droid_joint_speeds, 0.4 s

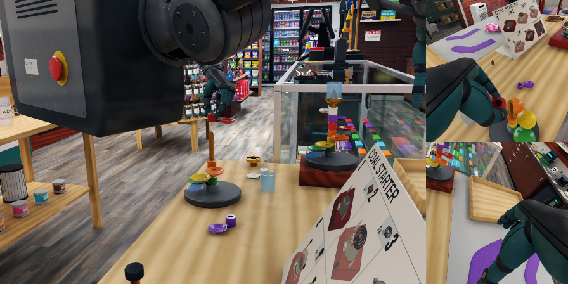R joints 18 138 -27 135 101 -25 35, 404 -399 340, 0 0 -100, 100 0 0, 96, tips 15 -12 123, 21 106 124, 4 106 125, -13 107 122. L joints 79 53 -85 96 126 -78 -44, 443 168 244, -40 0 -92, -1 100 0, 9, tips 15 -30 124, 15 -64 125, 7 -45 63, -10 -42 56. Torso joints 419. Base. Camera -326 -595 437, 69 68 -25, 70 -71 -2

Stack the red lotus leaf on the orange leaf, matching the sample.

[0.00, 0.00, 0.00, 0.00, 0.00, 0.00, 0.00, 0.00, 0.000, 0.000, 0.000, 0.000, 0.000, 0.000, 0.000, 0.000, 0.000, 0.000, 0.000, 0.000, -0.06, -0.02, -0.01, 0.16, -0.06, 0.07, 0.03, 1.00, 0.000, 0.000, 0.000, 0.000, 0.000, 0.000, 0.000, 0.000, 0.000, 0.000, 0.000, 0.000, 0.000, 0.000, 0.000, 0.000]
